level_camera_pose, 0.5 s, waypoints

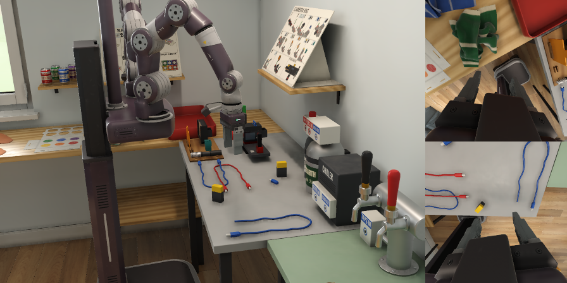R 46 537 1563, 0 100 0, 37 0 -93, 71. L -394 543 2334, 0 100 -1, 86 -1 -51, 66. Base. Camera 766, -1 31 95, 100 4 0
R512634641500600500537500407071 L401636833500600499586499449066 B500500500

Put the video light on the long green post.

R512634641500600500537501407071 L402636833500600500586499449066 B586466337
